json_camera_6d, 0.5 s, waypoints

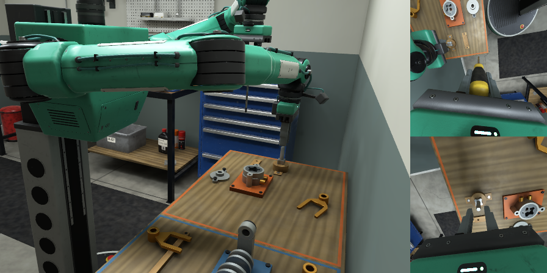R 239 11 931, -4 95 32, -42 27 -87, 26. L 141 -222 971, -3 95 32, -72 -25 65, 29. Base. Camera 398, 4 -95 -32
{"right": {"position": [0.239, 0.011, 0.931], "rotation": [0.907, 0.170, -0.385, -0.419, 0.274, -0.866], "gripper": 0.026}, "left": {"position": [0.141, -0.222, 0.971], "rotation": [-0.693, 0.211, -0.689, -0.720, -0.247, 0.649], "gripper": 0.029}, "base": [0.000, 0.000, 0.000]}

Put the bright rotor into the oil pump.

{"right": {"position": [0.237, 0.042, 0.941], "rotation": [0.907, 0.170, -0.385, -0.419, 0.274, -0.866], "gripper": 0.026}, "left": {"position": [0.141, -0.223, 0.971], "rotation": [-0.693, 0.211, -0.689, -0.720, -0.247, 0.649], "gripper": 0.000}, "base": [0.000, 0.000, 0.000]}
